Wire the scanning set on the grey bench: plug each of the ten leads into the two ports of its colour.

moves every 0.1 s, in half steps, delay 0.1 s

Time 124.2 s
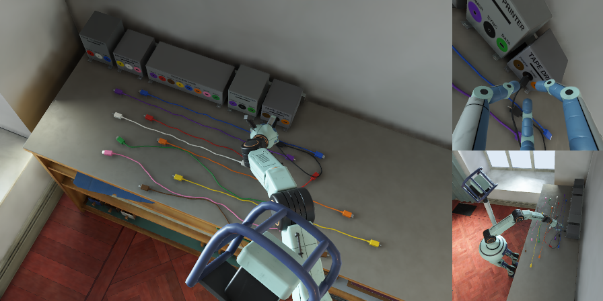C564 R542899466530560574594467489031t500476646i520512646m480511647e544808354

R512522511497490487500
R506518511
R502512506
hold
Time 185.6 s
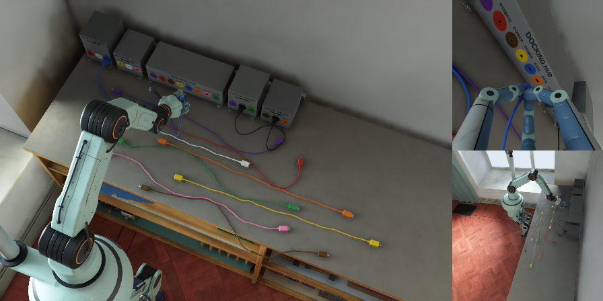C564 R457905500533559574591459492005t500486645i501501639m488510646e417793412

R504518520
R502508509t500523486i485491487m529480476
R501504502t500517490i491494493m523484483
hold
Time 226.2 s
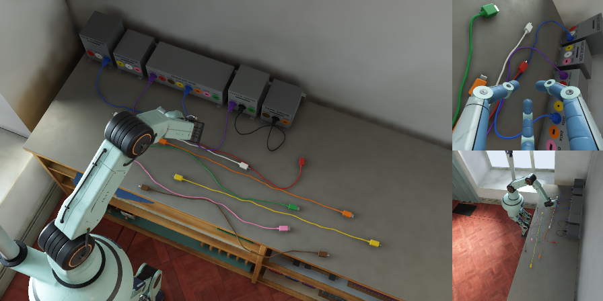C564 R439905476448567553537461584033t500475647i520512646m479513647e435795403

R489526509
R495512504
hold
R500500500
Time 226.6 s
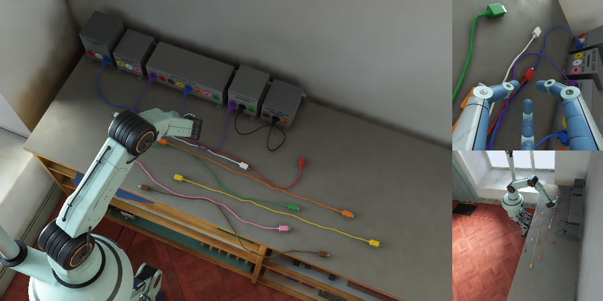C564 R435911478444567549532463587033t500475647i520512646m479513647e435801407

hold
R498500501500498500500
R486502511501492502500
R472506523501486502500
R466510528501484502500
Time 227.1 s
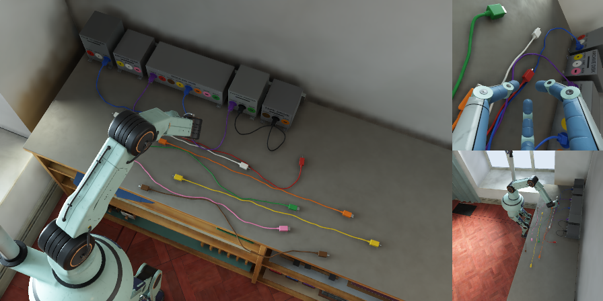C564 R433911479443566548530463588033t500475647i520512646m479513647e435801408

R464510529501484502500
R471514524501488502500
R480520516501494502500
R492522509
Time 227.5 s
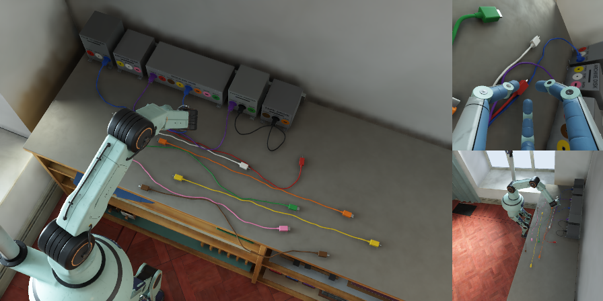C564 R426914484437566542521462590033t500475647i520512646m479513647e433807412

R495524504
R498518501
R500514500
R500508500502500499500
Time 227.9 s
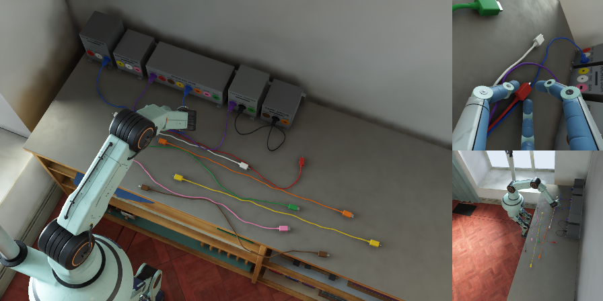C564 R425918486436565542520462590032t500476646i520512646m479513647e433811414

hold
Rt500510501i491495501m510494500
hold
Rt500502500i497498499m503498499
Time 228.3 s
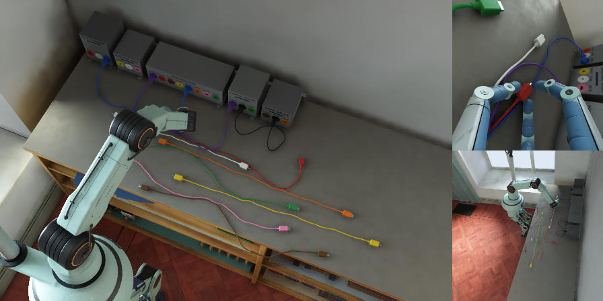C564 R425919485436565542520462590027t500480646i519511647m481512647e433811414

Rt500512494i484491491m516489491
Rt500522488i474485482m528482481
Rt500524486i474485481m530480478
Rt500519490i485491490m524482484
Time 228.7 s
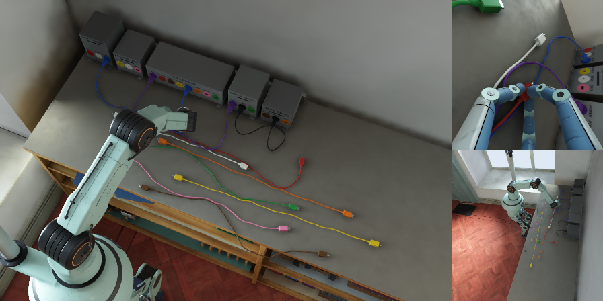C564 R425919486437565542520462590008t500487646i505503642m487511646e433811414

Rt500520489i485491489m525481482
Rt500521488i484491488m527481480
Rt500522487i483490487m528480478
Rt500520488i485491489m526481480
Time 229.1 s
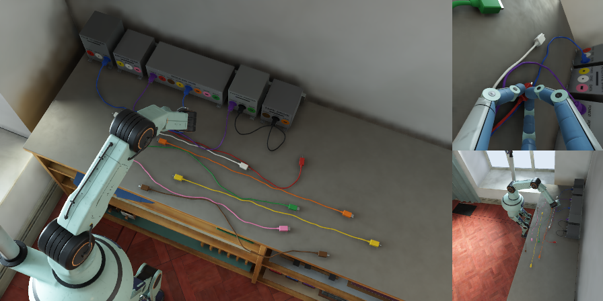C564 R425919486436565542520461590007t500487646i503502641m487511647e433811414

R500494500t500519489i487492491m524482482
R497476503t500518490i488493492m523482483
R494462502t500516492i491495495m520484486
R493456501t500512494i495497498m516487490
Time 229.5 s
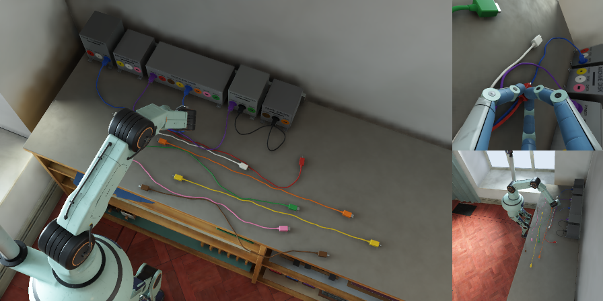C564 R424916486437565542520461590006t500487646i503501640m487511647e432809414

R494456502
R495458504t500512494i496498498m515487490
R496468501m515488491
R497482500t500511495i497498498m514488491
